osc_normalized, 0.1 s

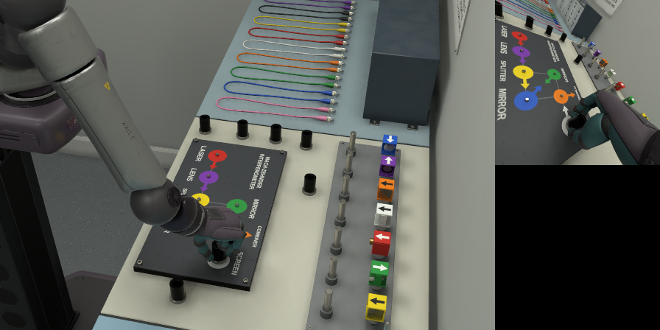R 456 -148 38, 0 4 -100, 71 71 3, 18, tips 16 29 124, 24 61 126, 7 62 125, -10 43 56, -22 42 51. Base. Camera 679 -925 915, -16 75 -64, 98 22 0

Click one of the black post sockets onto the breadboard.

[0.000, 0.001, -0.024, 0.000, 0.000, 0.000, 0.95, 0.000, 0.000, 0.000, 0.000, 0.000, 0.000, 0.000, 0.000, 0.000, 0.000, 0.000, 0.000, 0.000, 0.000, 0.000, 0.000, 0.000, 0.000]
